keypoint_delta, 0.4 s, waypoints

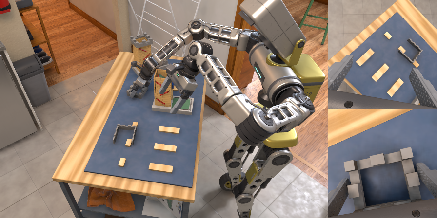R -156 974 1179, -44 88 16, 35 0 94, 110. L 11 647 721, -49 86 -14, -39 -7 92, 95. Base. Camera 1001, 0 69 72, 100 0 0

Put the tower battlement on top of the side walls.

R500497500506499518494499482 L499502501499500501498500501 B500500500
